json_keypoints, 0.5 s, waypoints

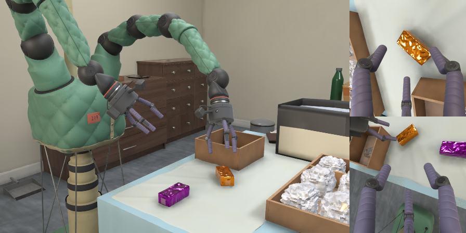R 592 -135 182, 57 48 -66, 65 -76 1, 64. L 760 17 96, 35 -36 -86, -93 -28 -25, 79. Camera 1267 -861 440, -61 76 -23, 78 63 0
{"right": {"points": [523.0, -193.1, 261.7, 564.8, -103.5, 181.8, 619.0, -167.4, 182.5]}, "left": {"points": [718.0, 60.6, 199.9, 713.8, 2.9, 83.7, 805.6, 31.1, 108.7]}}

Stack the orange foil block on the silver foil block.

{"right": {"points": [523.1, -193.2, 261.6, 564.9, -103.7, 181.7, 619.1, -167.6, 182.4]}, "left": {"points": [740.2, 36.5, 138.3, 735.6, -21.1, 22.0, 827.5, 7.0, 46.8]}}
